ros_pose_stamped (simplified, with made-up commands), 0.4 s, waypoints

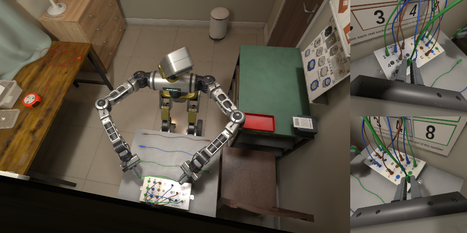R 641 -127 132, 57 51 -64, 66 -75 0, 11. L 639 126 136, 55 -53 -65, -68 -73 1, 10. Base. Camera 797 219 1265, -44 -15 -88, -16 98 -9
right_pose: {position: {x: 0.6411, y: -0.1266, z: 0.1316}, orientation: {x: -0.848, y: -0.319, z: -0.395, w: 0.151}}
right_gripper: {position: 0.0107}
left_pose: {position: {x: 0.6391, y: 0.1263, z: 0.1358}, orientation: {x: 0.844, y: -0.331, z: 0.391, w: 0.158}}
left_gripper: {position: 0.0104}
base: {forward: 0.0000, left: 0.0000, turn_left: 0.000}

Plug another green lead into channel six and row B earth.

right_pose: {position: {x: 0.6819, y: -0.0902, z: 0.0909}, orientation: {x: -0.849, y: -0.317, z: -0.395, w: 0.149}}
right_gripper: {position: 0.0004}
left_pose: {position: {x: 0.6841, y: 0.0814, z: 0.0908}, orientation: {x: 0.844, y: -0.331, z: 0.392, w: 0.157}}
left_gripper: {position: 0.0000}
